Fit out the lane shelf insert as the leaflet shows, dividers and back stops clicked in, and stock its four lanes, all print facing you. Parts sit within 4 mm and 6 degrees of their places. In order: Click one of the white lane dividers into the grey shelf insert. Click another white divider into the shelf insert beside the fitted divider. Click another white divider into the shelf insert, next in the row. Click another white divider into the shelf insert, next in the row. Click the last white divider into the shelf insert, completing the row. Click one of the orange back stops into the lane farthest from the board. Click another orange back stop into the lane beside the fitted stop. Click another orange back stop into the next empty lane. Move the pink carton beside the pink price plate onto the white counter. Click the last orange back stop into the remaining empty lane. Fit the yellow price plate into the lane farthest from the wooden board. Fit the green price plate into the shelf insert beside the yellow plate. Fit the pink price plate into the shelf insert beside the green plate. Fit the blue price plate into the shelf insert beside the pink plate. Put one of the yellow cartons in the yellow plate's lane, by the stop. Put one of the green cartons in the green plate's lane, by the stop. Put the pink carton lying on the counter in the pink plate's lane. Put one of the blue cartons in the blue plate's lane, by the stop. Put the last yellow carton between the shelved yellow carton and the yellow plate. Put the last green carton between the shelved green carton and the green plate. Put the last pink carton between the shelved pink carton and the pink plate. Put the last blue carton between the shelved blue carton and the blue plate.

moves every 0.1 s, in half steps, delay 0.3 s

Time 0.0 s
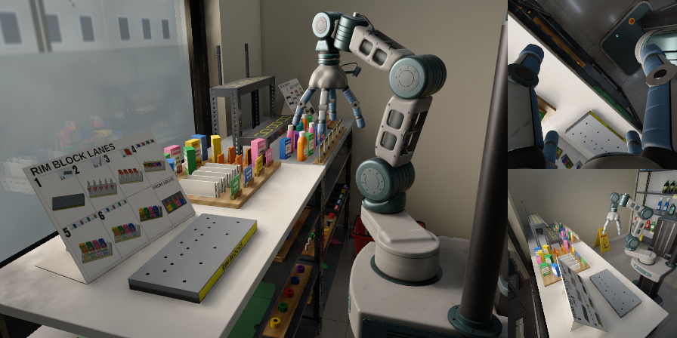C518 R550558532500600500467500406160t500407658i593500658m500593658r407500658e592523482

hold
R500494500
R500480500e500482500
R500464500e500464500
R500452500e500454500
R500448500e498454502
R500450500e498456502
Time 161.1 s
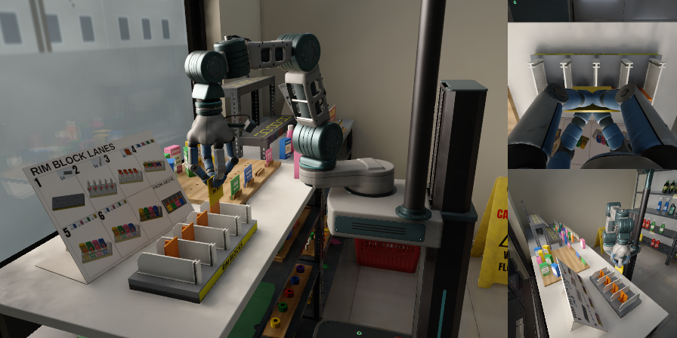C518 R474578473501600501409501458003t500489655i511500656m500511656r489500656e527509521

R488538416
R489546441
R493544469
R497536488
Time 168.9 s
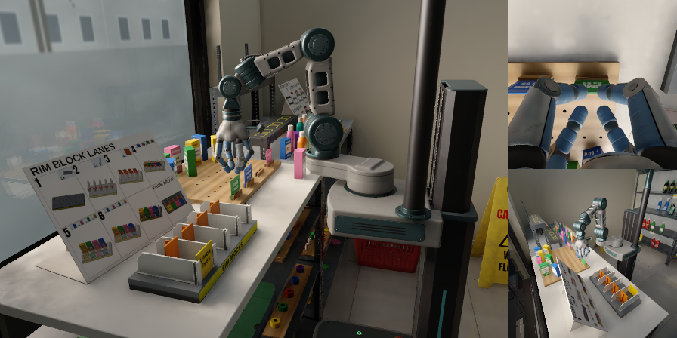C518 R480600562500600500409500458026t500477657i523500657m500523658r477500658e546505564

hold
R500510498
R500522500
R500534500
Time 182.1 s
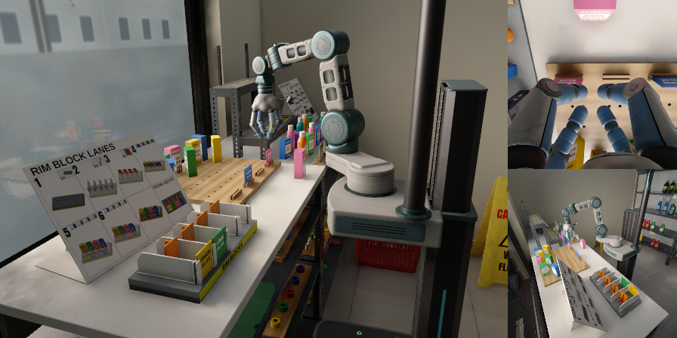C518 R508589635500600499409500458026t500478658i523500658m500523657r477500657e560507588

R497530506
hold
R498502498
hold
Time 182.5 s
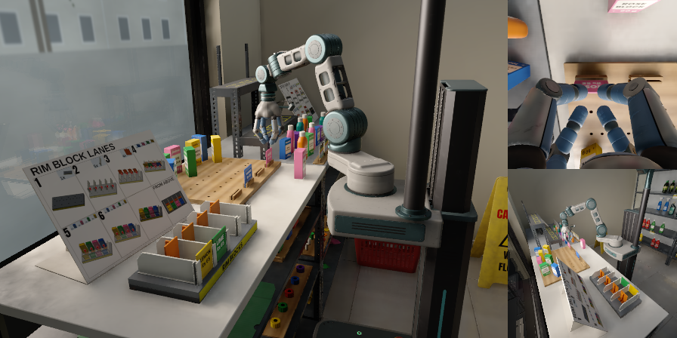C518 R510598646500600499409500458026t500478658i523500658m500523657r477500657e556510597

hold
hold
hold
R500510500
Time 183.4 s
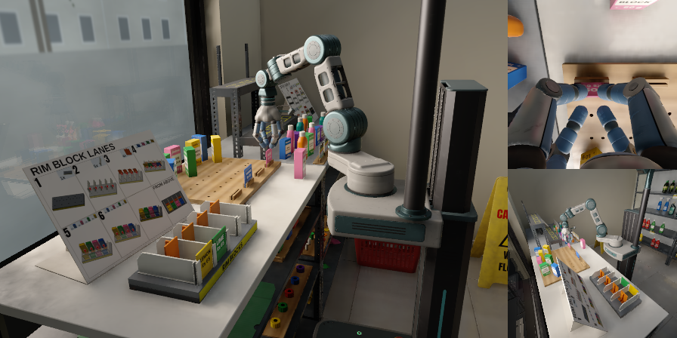C518 R510603647500600500410500457026t500478658i523500658m500523657r477500657e555510597

R500514500
hold
hold
hold
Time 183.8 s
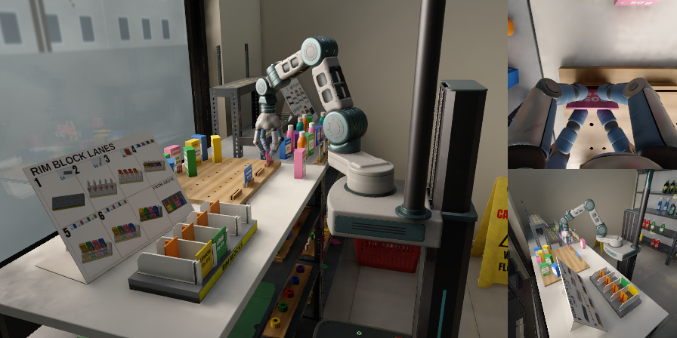C518 R510610647500600500410500457026t500478658i523500658m500523657r477500657e553512600

Rt500506500i495500500m500495500r505500500
hold
Rt500506500i495500500m500495500r505500500
Rt500506500i495500500m500495500r505500500
Rt500506500i495500500m500495500r505500500
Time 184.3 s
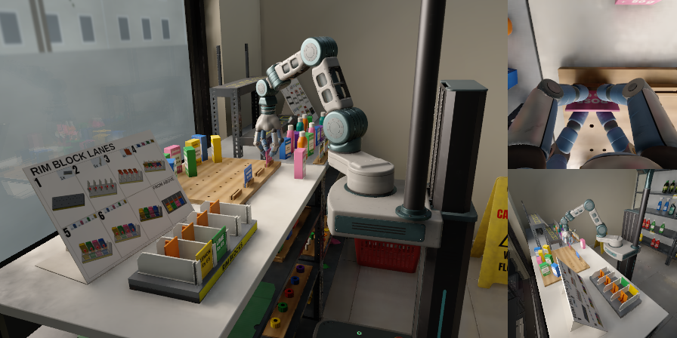C518 R510611647500600500410500457021t500481658i521500658m500520658r480500657e553512600

Rt500506500i495500500m500495500r505500500
Rt500501499i495500500m500500499r500500499
R500500498i494500500r499500500
Rt500508496i492500496m500490495r509500496
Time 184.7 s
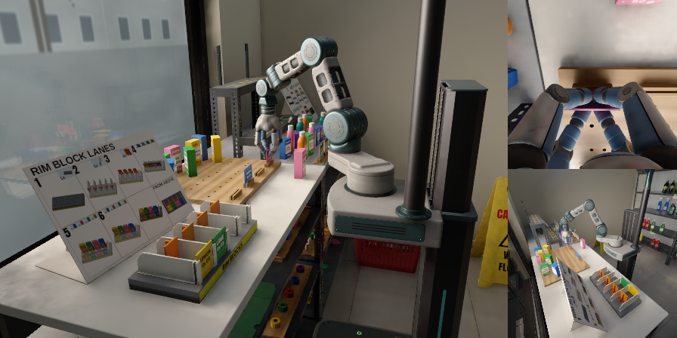C518 R510611647500600500410500457009t500487659i515500658m500516658r485500658e553512600

Rt500519490i478500485m500474485r526500485
Rt500528483i465500472m500461473r538500472
Rt500529479i462500467m500460468r540500467
Rt500529480m500461469r539500469
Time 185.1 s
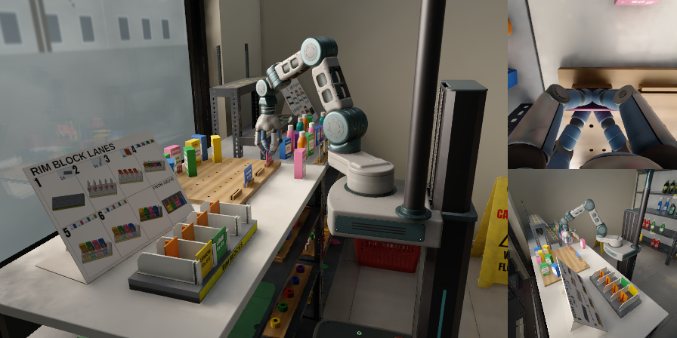C518 R510611647500600500410500457009t500488658i512500658m500515657r485500658e553512600

R500496500i463500468
R500484500t500528480
R500466498
R499452490
R496444476
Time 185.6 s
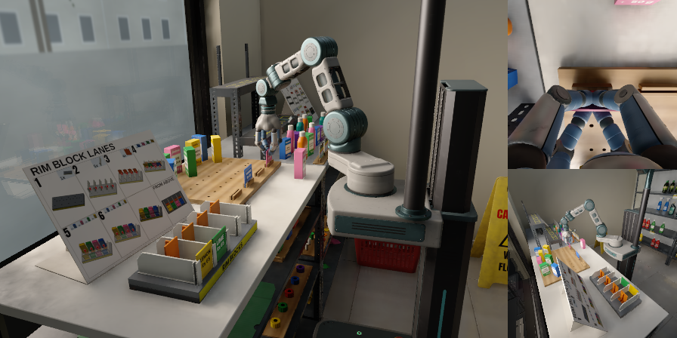C518 R510610647500600500410500457003t500490657i510500657m500512656r488500657e553512600

R491442447
R485446420e529482448
R483456404
R483464398
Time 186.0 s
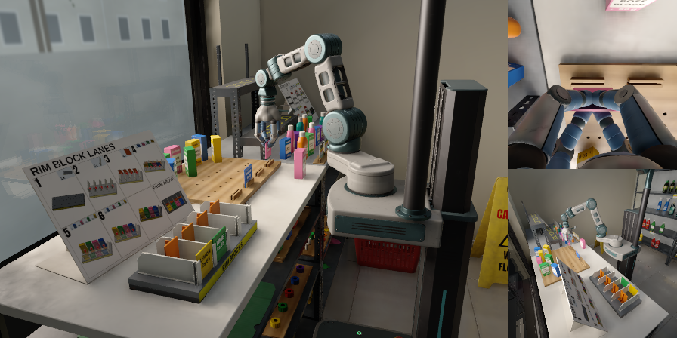C518 R510600643500600500410500457003t500490657i510500657m500512656r488500657e556509595

R482472392
R482476390
R482480392
R480482392
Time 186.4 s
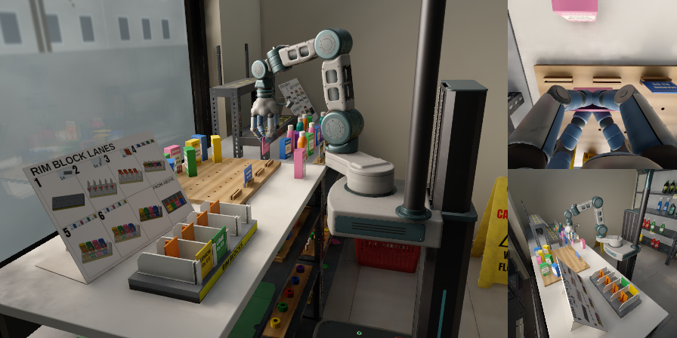C518 R506591623499600501410500457003t500490657i510500657m500512656r488500657e562506584

R480484390
R480482390
R482482390
R482484390i462500468m499462471
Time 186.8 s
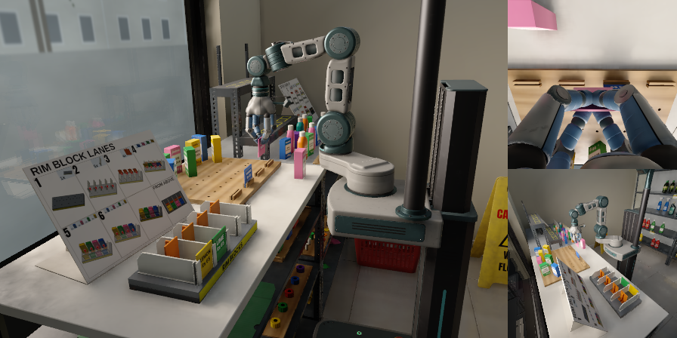C518 R503587603500600501410500457003t500490657i510500657m500512656r488500657e567505574

R480486390
R480486390
R480486390
R482486392
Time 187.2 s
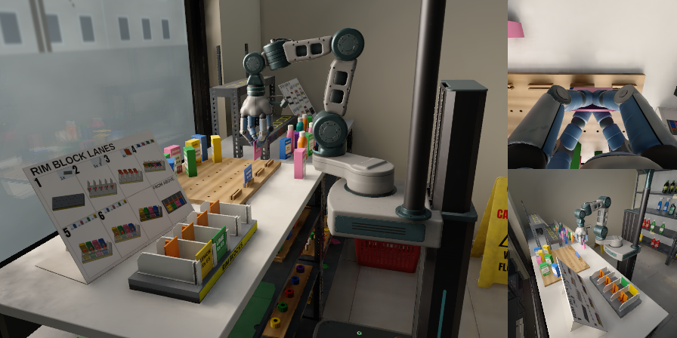C518 R499583577499600501410500457003t500490657i510500657m500512656r488500657e570506569

R482488392
R480488392
R480490390e454494480
R482494390
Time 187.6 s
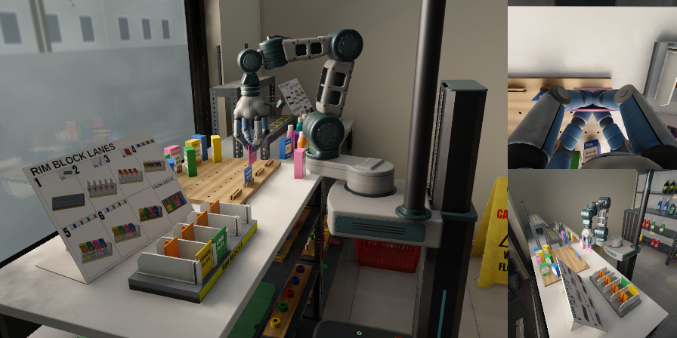C518 R495580556500600501410500457003t500490657i510500657m500512657r488500657e566507566

R482496392498502500500
R480496390
R480500390
R482502392t500528481i462499467m499462470r538499469
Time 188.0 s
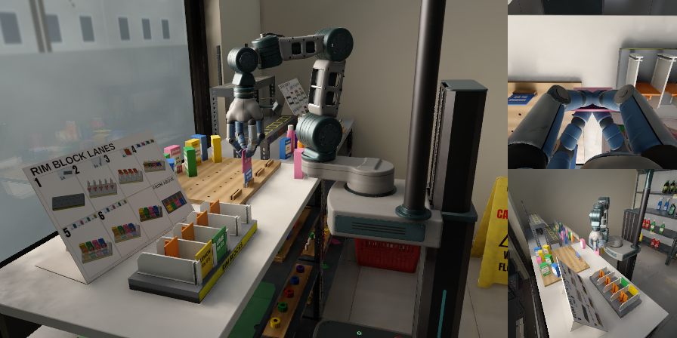C518 R491578533500600501410500457003t500490657i510500657m500512657r488500657e557506561

R482504392
R482508392
R482516392
R481524398
